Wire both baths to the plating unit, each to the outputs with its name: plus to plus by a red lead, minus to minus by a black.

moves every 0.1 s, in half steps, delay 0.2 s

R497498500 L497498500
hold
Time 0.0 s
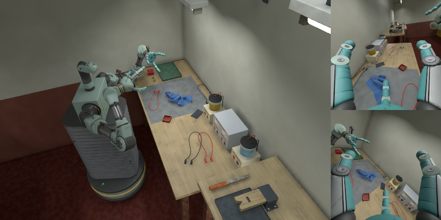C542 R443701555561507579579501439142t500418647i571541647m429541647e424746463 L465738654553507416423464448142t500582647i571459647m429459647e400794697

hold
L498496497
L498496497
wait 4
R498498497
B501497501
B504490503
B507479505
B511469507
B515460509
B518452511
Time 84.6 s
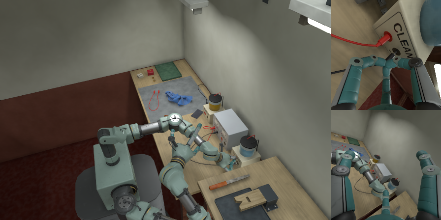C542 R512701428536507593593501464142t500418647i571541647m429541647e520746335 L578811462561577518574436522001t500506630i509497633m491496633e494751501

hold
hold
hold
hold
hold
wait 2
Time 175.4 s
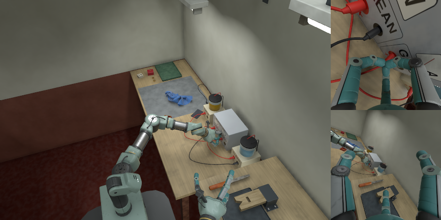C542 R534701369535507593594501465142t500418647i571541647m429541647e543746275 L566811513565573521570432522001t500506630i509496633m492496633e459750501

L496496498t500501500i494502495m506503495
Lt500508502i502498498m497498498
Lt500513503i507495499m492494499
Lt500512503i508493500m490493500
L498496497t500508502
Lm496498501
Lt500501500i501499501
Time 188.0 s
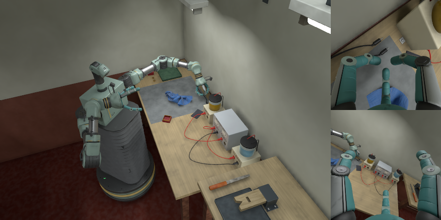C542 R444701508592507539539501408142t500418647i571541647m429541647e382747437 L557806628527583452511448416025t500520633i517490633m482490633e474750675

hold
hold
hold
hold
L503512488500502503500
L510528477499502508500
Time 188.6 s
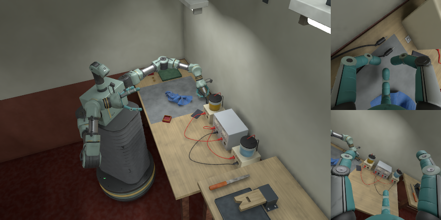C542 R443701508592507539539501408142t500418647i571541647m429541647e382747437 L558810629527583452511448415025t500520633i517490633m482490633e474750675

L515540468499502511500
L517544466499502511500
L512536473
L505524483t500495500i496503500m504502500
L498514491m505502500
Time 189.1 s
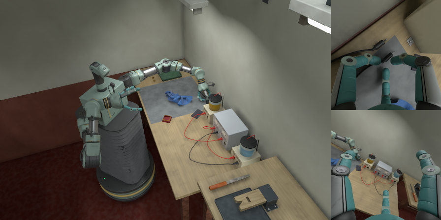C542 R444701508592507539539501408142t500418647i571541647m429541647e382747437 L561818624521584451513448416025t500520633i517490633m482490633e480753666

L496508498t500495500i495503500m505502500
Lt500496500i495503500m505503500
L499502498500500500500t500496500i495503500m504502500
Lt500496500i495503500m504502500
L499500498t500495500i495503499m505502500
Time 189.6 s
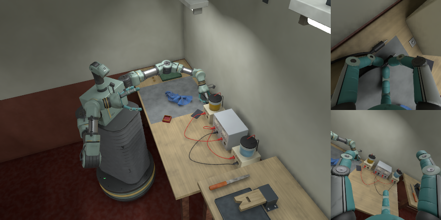C542 R443701508592507539539501408142t500418647i571541647m429541647e382747437 L561820623521584451513448416010t500513633i511494633m489494633e481754665

Lt500500499i498501498m502500499
Lt500498498i495503495m505502496
Lm505502495
Li494502495m506502495
Li493502495
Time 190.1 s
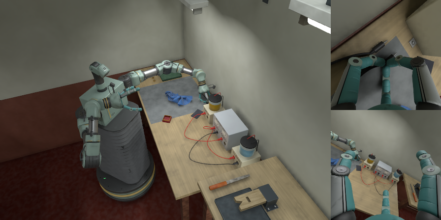C542 R443701508592507539539501408142t500418647i571541647m429541647e382747437 L561820623521584450513447416006t500510631i510495633m490495633e481754665

Lt500499500i492502494m507503494
Li491503494m508503494
Lt500498500i490503493m509503493
Li489503493m510503493
Li489503492
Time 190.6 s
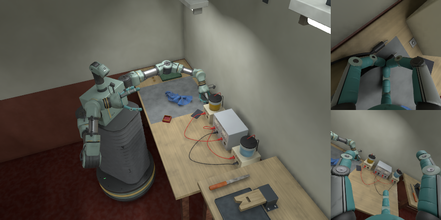C542 R443701508592507539539501408142t500418647i571541647m429541647e382747437 L561820623521584450513447416005t500510630i510496633m490495632e481754665

L496496498
L496490498
L493480498
L490466497
L486450498497498500500t500496498i491504494m509504494
L481434502496494501500
L475418504492488503500t500497499i491504494
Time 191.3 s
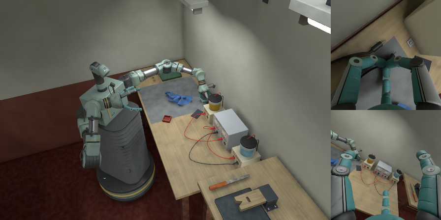C542 R444701508592507539539501408142t500418647i571541647m429541647e382747437 L561816623521584450513447416002t500508630i508496632m490496632e480753667

L467402506489484506500
L461388508485480507500
L457376511483478508500t500497499i490504493m510504493
L460370511482478506500
L465364507484480505500
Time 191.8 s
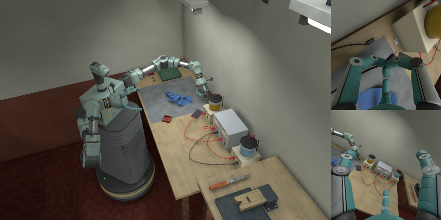C542 R443701508592507539539501408142t500418647i571541647m429541647e382747437 L555797624524581446524441423002t500507630i508496632m491496632e473747676

L471362505486484501500e475468523
L476360501486488498500
L480360500488490497500
L482360499488490497500
L483358498488490494500
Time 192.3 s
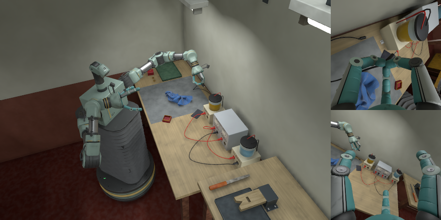C542 R444701508592507539539501408142t500418647i571541647m429541647e382747437 L549769625530575441533434433002t500507630i508496633m491496632e467741682

L483358498488490494500
L483358498489492493500
L484358500489492493500
L485360497489492493500
L485358497489492493500
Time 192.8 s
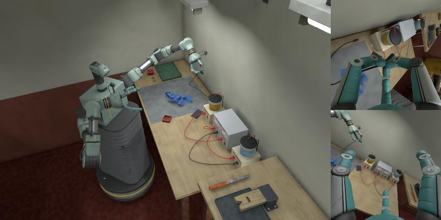C542 R444701508592507539539501408142t500418647i571541647m429541647e382747437 L547740625537569437535427441002t500507630i508496633m491496632e466734680

L482360496489492493500e501434472
L481360495489490493500
L474362490489490493500
L467364480491490495500
L456370466492490493500
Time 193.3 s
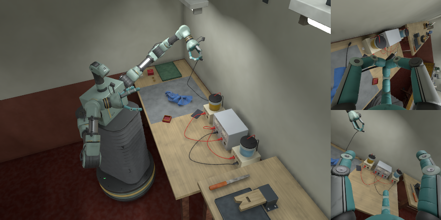C542 R444701508592507539539501408142t500418647i571541647m429541647e382747437 L544712624544562435535422449002t500507630i508496633m491496632e466721675

L444380452493490495500
L433392438496492495500
L423406425498492497500
L417418417499492498500
L414426413499492498500
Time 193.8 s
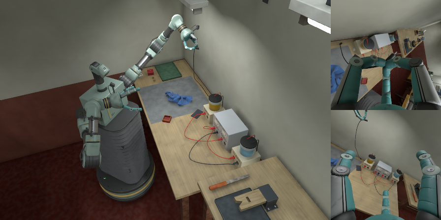C542 R443701508592507539539501408142t500418647i571541647m429541647e382747437 L534688614550558435535418454002t500507630i509496633m491496632e464709670

L414432413500492500500
L416438416500494500500
L422444424500494500500e481448466
L432450434e481452466
L445458446500496500500
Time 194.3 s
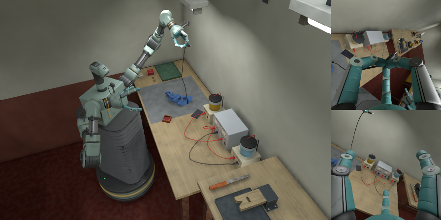C542 R443701508592507539539501408142t500418647i571541647m429541647e382747437 L517675597554557438537418456001t500507630i509496633m491496632e460699664

L457468458
L469478471
hold
hold
hold
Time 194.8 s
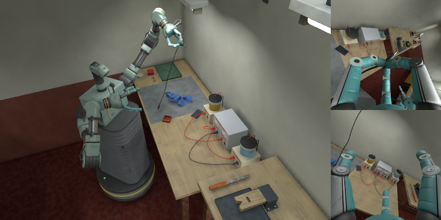C542 R443701508592507539539501408142t500418647i571541647m429541647e382747437 L509669589555558439538418457001t500507630i509496633m491496632e458692659

hold
hold
hold
L497496500500498500500
hold
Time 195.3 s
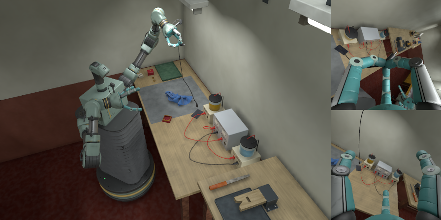C542 R443701508592507539539501408142t500418647i571541647m429541647e382747437 L509669588555557439538418457001t500507630i509496633m491496632e458692659

hold
hold
hold
hold
hold
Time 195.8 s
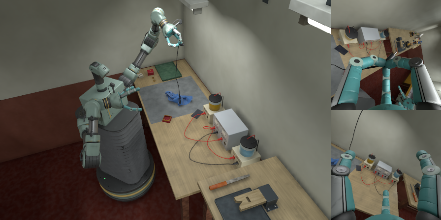C542 R443701508592507539539501408142t500418647i571541647m429541647e382747437 L509669588555558440539418457001t500507630i509496633m491496632e457692659

hold
hold
hold
hold
hold
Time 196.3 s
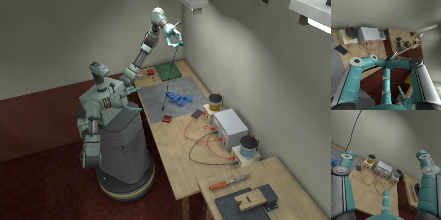C542 R443701508592507539539501408142t500418647i571541647m429541647e382747437 L509669588555558440539418457001t500507630i509496633m491496632e457692659

hold
hold
hold
hold
hold
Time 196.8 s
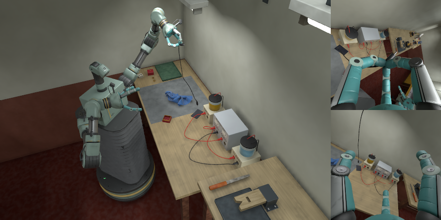C542 R443701508592507539539501408142t500418647i571541647m429541647e382747437 L509669588555558440539418457001t500507630i509496633m491496632e457692659

hold
hold
hold
hold
hold
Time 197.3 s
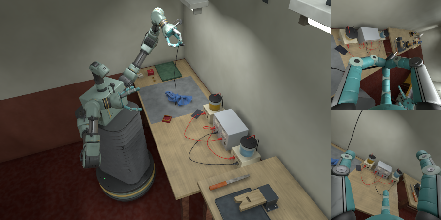C542 R443701508592507539539501408142t500418647i571541647m429541647e382747437 L509669588555558440539418457001t500507630i509496633m491496632e457692659

hold
hold
hold
hold
hold
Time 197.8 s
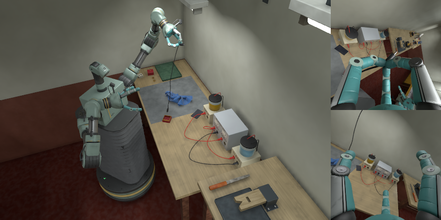C542 R443701508592507539539501408142t500418647i571541647m429541647e382747437 L509669588555558440539418457001t500507630i509496633m491496632e457692659

B504495504
B511486511
L498498494 B520476519
B528467525
B534460530
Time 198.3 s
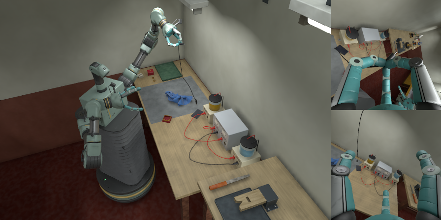C542 R446700505590507542542500409142t500418647i571541647m429541647e387747430 L510669588557557441540418459001t500507630i509496633m491496632e456692655

B538455535
B541452538
B542451538
B540453537
B537457534
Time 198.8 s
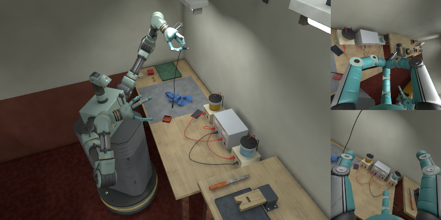C542 R463701483584507553554501416142t500418647i571541647m429541647e413747403 L515669573564558449545418464001t500507630i509496633m491496632e452692635

B533462530
B527468525
B519477518
B511487511
B504494505
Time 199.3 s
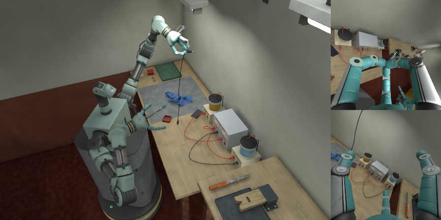C542 R477701468578507562562502422142t500418647i571541647m429541647e436746384 L520669563569558457549418469001t500507630i509496633m491496632e450692619

B503491505
B507481511
B514468519
B519458525
B522450530
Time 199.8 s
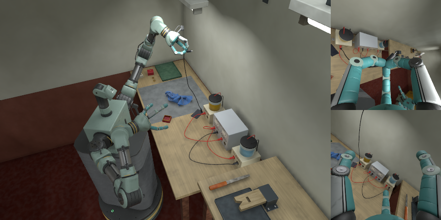C542 R480700466576508565565500424142t500418647i571541647m429541647e443747377 L518669563571557459549418472001t500507630i509496633m491496632e448692612

B524445533
B526442536
B527442536
B525444535
B523448532
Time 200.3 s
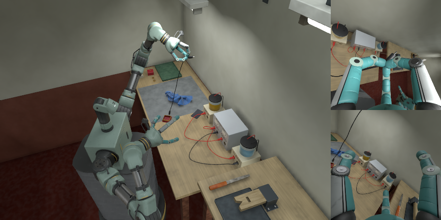C542 R493701444567507574574501433142t500418647i571541647m429541647e467747354 L519669544575557468553418478001t500507630i509496633m491496632e442692587

B520454528
B517462523
B512472516
B507484510
B502493504
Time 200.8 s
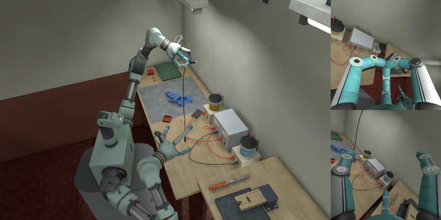C542 R505701428559507580580502440142t500418647i571541647m429541647e487746338 L521669531578558476555418482001t500507630i509496633m491496632e440692568

B501491505
B502480512
B505467520
B507455526
B509446530
